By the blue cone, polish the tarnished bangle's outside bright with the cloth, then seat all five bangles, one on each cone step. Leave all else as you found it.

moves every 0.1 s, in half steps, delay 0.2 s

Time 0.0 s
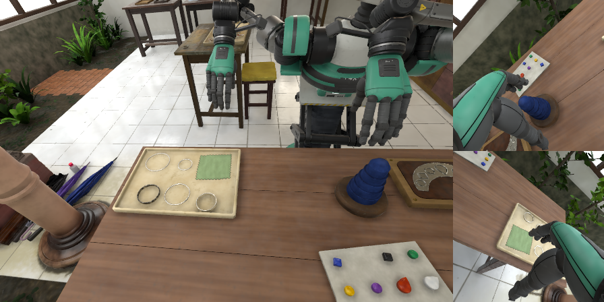C545 R494584390501600500480500402096t515488623i521606624m504606625r487607622l472604602e503545498 L567579340500600501519499598096t515512623i521394624m504394625r487393622l472396602e656547357

hold
B500498500
B499493501
B498486502
B498478503
B497471504
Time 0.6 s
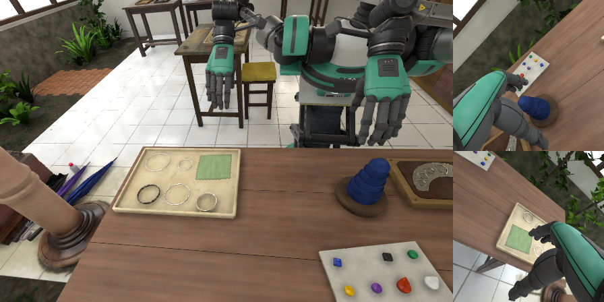C545 R492584390500600500481500402096t515488623i521606624m504606625r487607622l472604602e500545499 L565579341499600501519499598096t515512623i521394624m504394625r487393622l472396602e654547358

L496500501 B496465505
B496459505
B496454506
B495450507
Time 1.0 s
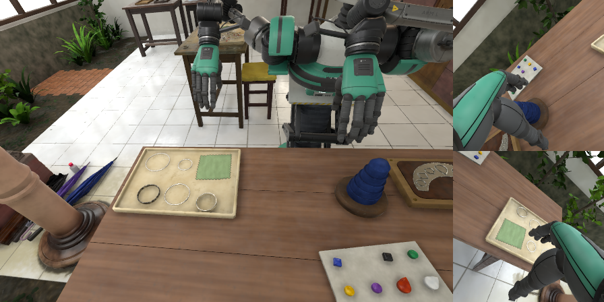C545 R479584393501600500482500402096t515488623i521606624m504606625r487607622l472604602e486545501 L553579345499600501518499598096t515512623i521394624m504394625r487393622l472396602e642547363

B494447507
B494444507
B495442507
B495442508
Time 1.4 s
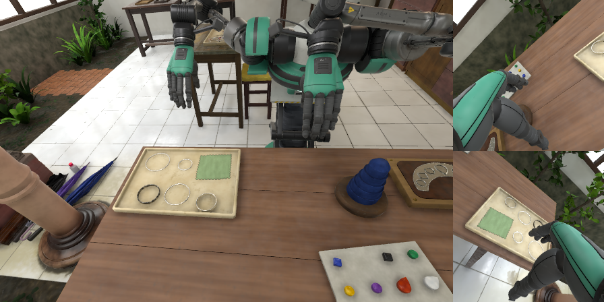C545 R459584397501600500484500401096t515488623i521606624m504606625r487607622l472604602e464545505 L534579350499600501516499599096t515512623i521394624m504394625r487393622l472396602e622547370

B494442508
B494443508
B494446507
R501498502 B495450506
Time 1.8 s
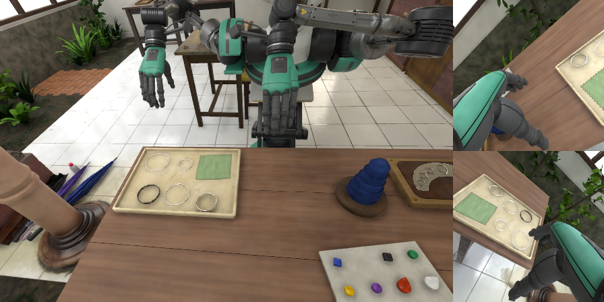C545 R437584401501600500486500401096t515488623i521606624m504606625r487607622l472604602e440545509 L513579356500600501514499599096t515512623i521394624m504394625r487393622l472396602e601547377

B495453506
B496458506
B497464505
B497470503
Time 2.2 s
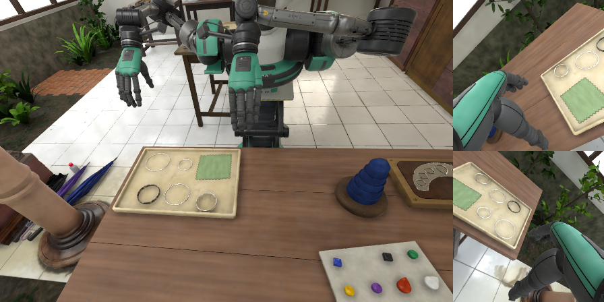C545 R417584404501600500488500401096t515488623i521606624m504606625r487607622l472604602e420545512 L494579360500600501512499599096t515512623i521394624m504394625r487393622l472396602e584547383

B497477503
B498484502
B499491501
hold
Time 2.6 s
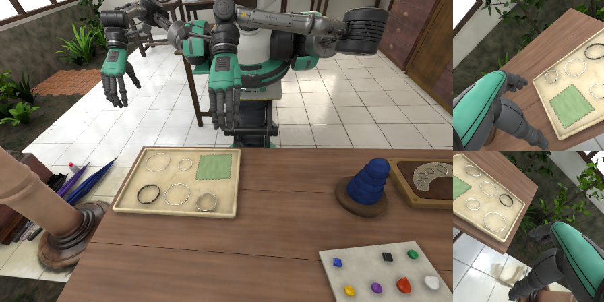C545 R409584406501600500489500401096t515488623i521606624m504606625r487607622l472604602e409545514 L487579362500600501511499599096t515512623i521394624m504394625r487393622l472396602e574547386

hold
hold
hold
hold
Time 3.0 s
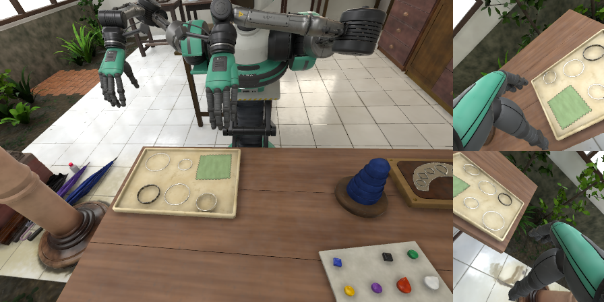C545 R409584405501600500489500401096t515488623i521606624m504606625r487607622l472604602e409545514 L487579362499600501511499599096t515512623i521394624m504394625r487393622l472396602e574547386

E502502
E519516
E549542
E582570
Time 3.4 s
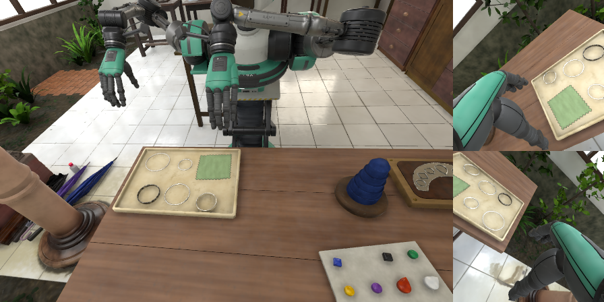C545 R409584406501600500489500401096t515488623i521606624m504606625r487607622l472604602e409545514 L486579362500600501511499599096t515512623i521394624m504394625r487393622l472396602e574547386

E605590
E609593
E591577
E558549
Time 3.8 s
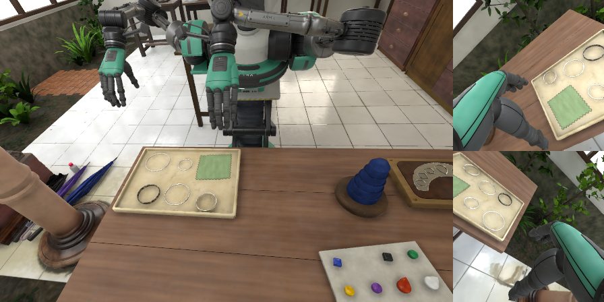C545 R409584406501600500489500401096t515488623i521606624m504606625r487607622l472604602e409545514 L486579362500600501511499599096t515512623i521394624m504394625r487393622l472396602e574547386

hold
hold
hold
hold
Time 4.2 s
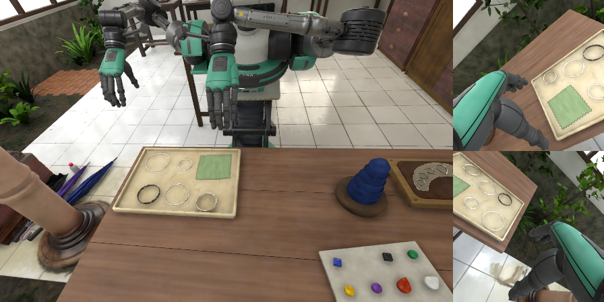C545 R409584406501600500489500401096t515488623i521606624m504606625r487607622l472604602e409545514 L486579362500600501511499599096t515512623i521394624m504394625r487393622l472396602e574547386

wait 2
R500496500 L500496502e500504498
R500484502e488502501 L500482504498500500500e489530489
R500466504498500500500e478494502 L500464504e477546488
R500456504e476476502 L500454502e471546495
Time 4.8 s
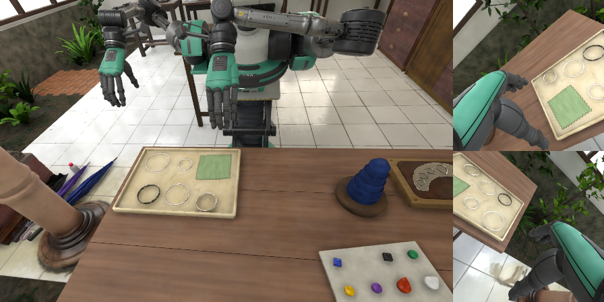C545 R409583406501600500489500401096t515488623i521606624m504606625r487607622l472604602e408545514 L486578363500600500511500599096t515512623i521394624m504394625r487393622l472396602e573550385

R500464502e480466498 L500462500e468544501
R500482498502500500500e483474494 L500482498e466556503
R499498494e491490493 L499500494502500500500e470556501
Le484534500
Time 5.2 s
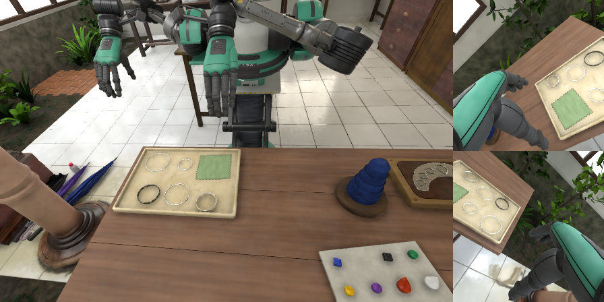C545 R409575406501600499489499401096t515488623i521606624m504606625r487607622l472604602e404540514 L486570363500600500511500599096t515512623i521394624m504394625r487393622l472396602e566559385

L500504498
hold
hold
Lm500501500
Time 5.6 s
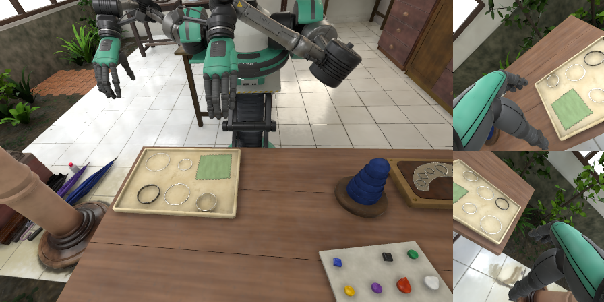C545 R409576405501600500489500401096t515488623i521606624m504606625r487607622l472604602e403540513 L486571362500600501511499599096t515512623i521394624m504394625r487393622l472396602e564564385

Li498500500m500512501r500507501l500501501
Li496500500m500543488r500533498l502518507
Li495500500m501557464r502561474l505549500
Lm502542455r502554453l507562474
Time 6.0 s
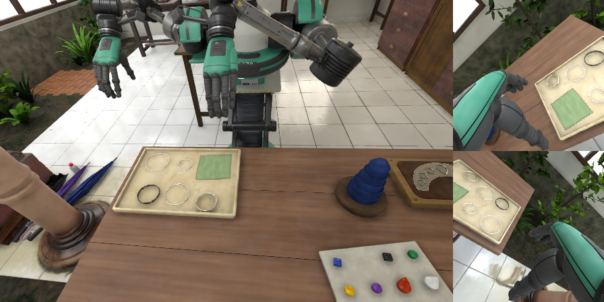C545 R409576405501600500489500401096t515488623i521606624m504606625r487607622l472604602e403540513 L486571362500600501511499599093t515512623i519394624m504413624r487406623l472401605e564564385

Li498500500m502518467r504529453l505542454
Lm501504486l503515462
Lm500502493r500501491l500499482
Lm500501495r500500495l501499493
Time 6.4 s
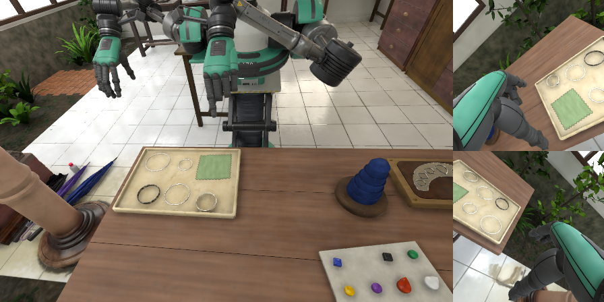C545 R409576405501600500489500401096t515488623i521606624m504606625r487607622l472604602e403540513 L486571362500600501511499599072t515512623i515395624m506456579r490461572l478462567e564564385

Rm500499500 Lr500499496
Ri498500500m500488501r500494501l500499500 Lr500500498
Ri496500500m500457488r500467498l502482507 Lr500499499
Ri495500500m502443464r502439474l505451500
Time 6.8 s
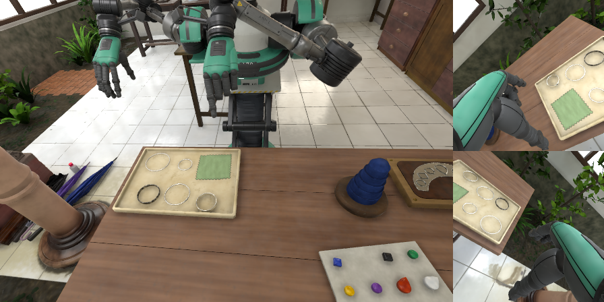C545 R409576405501600500489500401096t515488623i521606624m504603626r487605622l472604602e403540513 L486571362500600501511499599072t515512623i515394624m506457574r490460567l479461560e564564385

Rm502458455r502446453l507438474
Ri498500500m502482467r504471453l505458454
Rr502494474l503485462
Rm500498493r500499492l500501482
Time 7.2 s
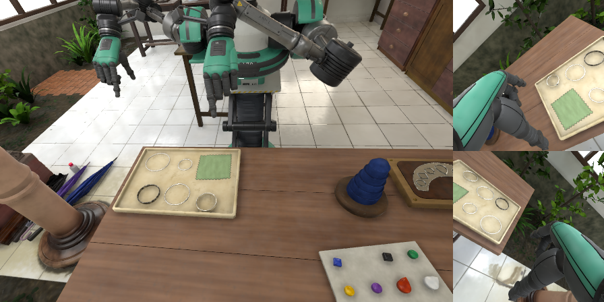C545 R409576405501600500489500401072t515488623i516604624m506545582r490541579l478538579e403540513 L486571362500600501511499599072t515512623i515394624m506457574r490460566l479461560e564564385

Rm500499495r500500495l501501493
Rr500501496
R500498496
R497496486500498500500
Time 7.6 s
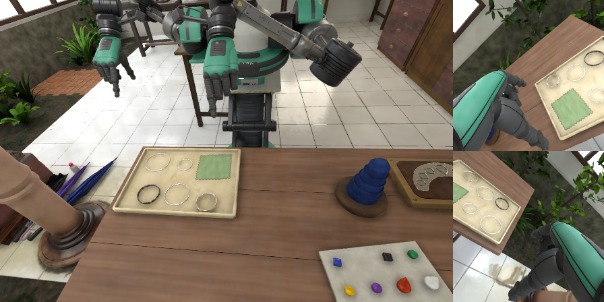C545 R409576405501600500489500401072t515488623i515606624m506543575r490540568l479539560e403540513 L486571362500600501511499599072t515512623i515394624m506457574r490460566l479461560e564564385

R491494475498496498500r500500499e477512474
R488492463496494496500e468520465
R485492451494492497500e463524455
R484494441494490497500e460526444
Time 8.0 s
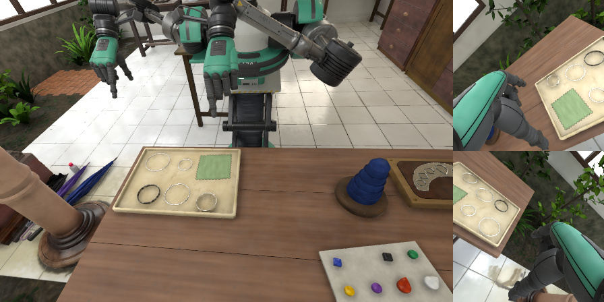C545 R407574399502600498492498400072t515488623i515606624m506543574r490540566l479539559e399542508 L486571362500600501511499599072t515512623i515394624m506457574r490460566l479461560e564563385

R485498431493490495500e459534432
R486500421493490495500e460538424
R489506415493490493500e463546415
R495514410493490491500
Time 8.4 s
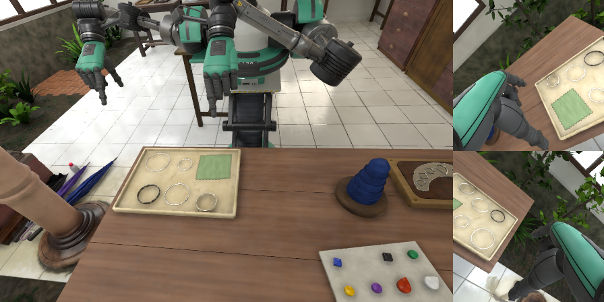C545 R404574386506600494499494400072t515488623i515606624m506543574r490540566l479539559e391549494 L486571362500600501511499599072t515512623i515394624m506457574r490460566l479461560e564564385

R500524405495492488500
R506534403497492488500
R512542402499492488500
R521550405501492488500
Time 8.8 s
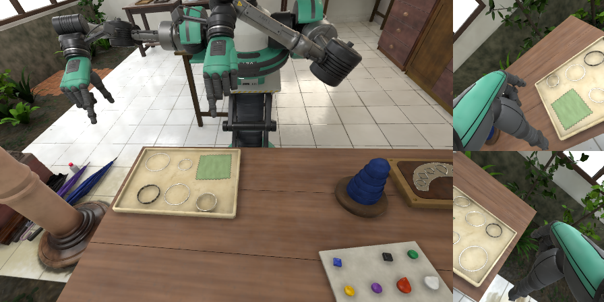C545 R404578367515599492505491400072t515488623i515606624m506543574r490540566l479539559e385560474 L486571362500600501511499599072t515512623i515394624m506457574r490460566l479461560e564563385

R529556411503492488500
R538560420505492487500
R543560427507492489500e528552419
R548560437507494489500e533550426
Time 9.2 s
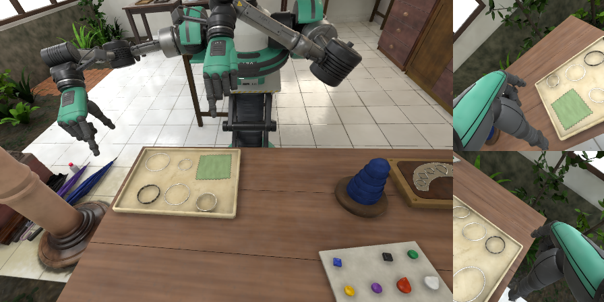C545 R412591347526597497511494401072t515488623i515606624m506543574r490540566l479539559e388571454 L486571362500600501511499599072t515512623i515394624m506457574r490460566l479461560e564563385

R547558447507494491500e532542440
R544552457505496491500e529534451
R539544468505496493500e526530461
R532532477504496496500e523524470
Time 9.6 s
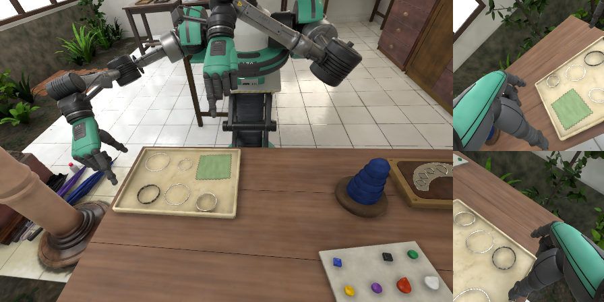C545 R420602337532595503515498401072t515488623i515606624m506543574r490540566l479539559e395580440 L486571362500600501511499599072t515512623i515394624m506457574r490460566l479461560e564563385

R523520486502498498500
R511510493
R504504500500500500500
hold
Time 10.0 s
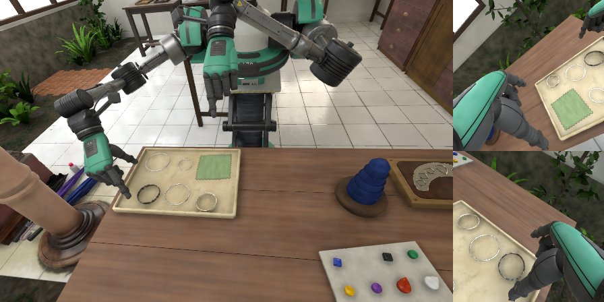C545 R425607333534594505516500401072t515488623i515606624m506543574r490540566l479539559e398584435 L486571362500600501511499599072t515512623i515394624m506457574r490460566l479461560e564563385

hold
R500498500
hold
hold
R500496500
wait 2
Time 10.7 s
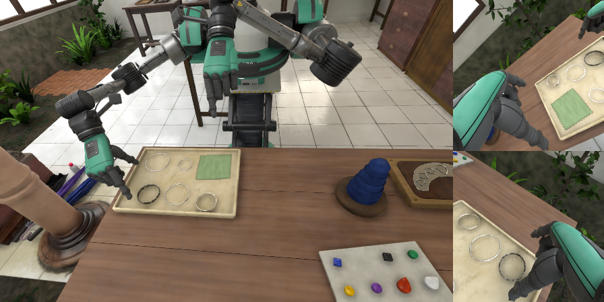C545 R425607333534594506516500401072t515488623i515606624m506543574r490540566l479539559e398584435 L486571362500600501511499599072t515512623i515394624m506457574r490460566l479461560e564563385

hold
R502500502t500505501i500496501 L498514498500504502500t500495501i500504501e512500499
Rt500510502i500490502 L493536495500508504500t500490502i500510502e526502499
Rt500511501i500489501 L489564489503514508500t500489501i500511501e542508500
